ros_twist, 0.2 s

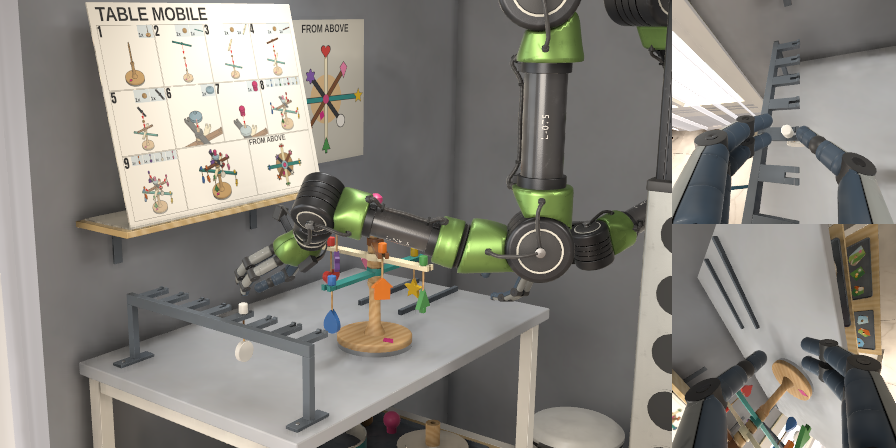R 326 -140 870, 70 3 -72, -70 26 -67, 37, tips 0 -28 145, 12 27 147, -12 26 147. L 528 354 947, 73 21 -65, -1 -95 -32, 26, tips 0 22 146, 12 -21 147, -12 -21 147. Base. Camera -534 1478 1405, 60 -77 -22, -79 -62 0

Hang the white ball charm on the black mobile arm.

right_twist: {linear: {x: 0.000, y: 0.000, z: 0.000}, angular: {x: 0.00, y: 0.00, z: 0.00}}
right_gripper: {position: 0.037}
right_thumb: {thumb_x: 0.000, thumb_y: 0.000, thumb_z: 0.000}
right_index: {index_x: 0.000, index_y: 0.000, index_z: 0.000}
right_middle: {middle_x: 0.000, middle_y: 0.000, middle_z: 0.000}
left_twist: {linear: {x: 0.013, y: 0.001, z: -0.021}, angular: {x: 0.00, y: 0.00, z: 0.00}}
left_gripper: {position: 0.025}
left_thumb: {thumb_x: 0.000, thumb_y: -0.005, thumb_z: 0.000}
left_index: {index_x: 0.000, index_y: 0.000, index_z: 0.000}
left_middle: {middle_x: 0.000, middle_y: 0.000, middle_z: 0.000}
cmd_vel: {linear: {x: 0.000, y: 0.000}, angular: {z: 0.00}}
